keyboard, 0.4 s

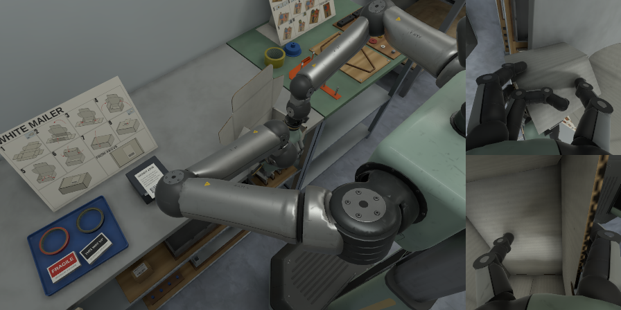R 175 948 660, -10 100 1, 71 8 -70, 101, tips 0 -61 145, 23 58 147, 0 59 146, -23 58 147. L 81 869 566, -18 85 50, -61 -50 62, 24, tips 0 64 145, 23 -35 147, 0 21 97, -23 -59 147. Base. Camera 961, -1 83 56, 100 2 0

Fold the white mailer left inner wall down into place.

R> w1 x15 L> a2 f13 w12 k16 e6 l5 x15 thumb 0 3 -1 index 0 1 -1 ring 0 4 0
